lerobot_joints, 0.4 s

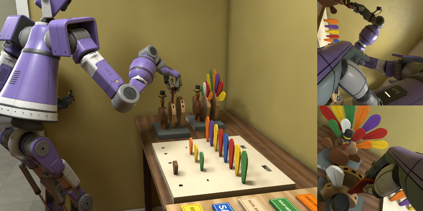R joints 24 42 9 124 16 -99 54, 438 -406 228, 12 1 -99, 68 -73 8, 1, tips 15 39 125, 24 55 125, 7 56 125, -10 43 56. L joints -13 22 -18 106 134 -88 5, 104 34 236, -57 -44 70, -57 82 5, 96, tips 15 12 123, 21 -106 124, 4 -106 125, -13 -107 122. Torso joints 481. Base. Camera -870 -1258 583, 78 56 -27, 58 -82 -3
{"right_j1.pos": 23.9, "right_j2.pos": 41.5, "right_j3.pos": 9.4, "right_j4.pos": 124.3, "right_j5.pos": 15.7, "right_j6.pos": -98.8, "right_j7.pos": 54.2, "right_grip.pos": 1, "right_thumb_x.pos": 15.1, "right_thumb_y.pos": 39.4, "right_thumb_z.pos": 124.5, "right_index_x.pos": 24.3, "right_index_y.pos": 55.4, "right_index_z.pos": 125.0, "right_middle_x.pos": 6.7, "right_middle_y.pos": 55.9, "right_middle_z.pos": 125.0, "right_ring_x.pos": -9.9, "right_ring_y.pos": 43.1, "right_ring_z.pos": 55.8, "left_j1.pos": -13.3, "left_j2.pos": 22.2, "left_j3.pos": -18.5, "left_j4.pos": 106.0, "left_j5.pos": 133.8, "left_j6.pos": -88.0, "left_j7.pos": 4.8, "left_grip.pos": 100, "left_thumb_x.pos": 15.1, "left_thumb_y.pos": 12.0, "left_thumb_z.pos": 123.1, "left_index_x.pos": 21.1, "left_index_y.pos": -105.7, "left_index_z.pos": 124.2, "left_middle_x.pos": 4.0, "left_middle_y.pos": -106.3, "left_middle_z.pos": 125.3, "left_ring_x.pos": -12.5, "left_ring_y.pos": -106.8, "left_ring_z.pos": 121.6, "t1.pos": 480.8, "forward.pos": 0.0, "left.pos": 0.0, "turn_left.pos": 0.0}

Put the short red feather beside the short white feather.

{"right_j1.pos": 22.7, "right_j2.pos": 40.4, "right_j3.pos": 8.0, "right_j4.pos": 122.9, "right_j5.pos": 14.0, "right_j6.pos": -95.9, "right_j7.pos": 54.4, "right_grip.pos": 0, "right_thumb_x.pos": 17.1, "right_thumb_y.pos": 50.4, "right_thumb_z.pos": 120.5, "right_index_x.pos": 22.4, "right_index_y.pos": 50.4, "right_index_z.pos": 123.0, "right_middle_x.pos": 5.7, "right_middle_y.pos": 50.9, "right_middle_z.pos": 123.0, "right_ring_x.pos": -9.9, "right_ring_y.pos": 42.7, "right_ring_z.pos": 55.8, "left_j1.pos": -13.3, "left_j2.pos": 22.2, "left_j3.pos": -18.5, "left_j4.pos": 106.0, "left_j5.pos": 133.8, "left_j6.pos": -88.0, "left_j7.pos": 4.8, "left_grip.pos": 100, "left_thumb_x.pos": 15.1, "left_thumb_y.pos": 12.0, "left_thumb_z.pos": 123.1, "left_index_x.pos": 21.1, "left_index_y.pos": -105.7, "left_index_z.pos": 124.2, "left_middle_x.pos": 4.0, "left_middle_y.pos": -106.3, "left_middle_z.pos": 125.3, "left_ring_x.pos": -12.5, "left_ring_y.pos": -106.8, "left_ring_z.pos": 121.6, "t1.pos": 480.8, "forward.pos": 0.1, "left.pos": -0.3, "turn_left.pos": 0.0}
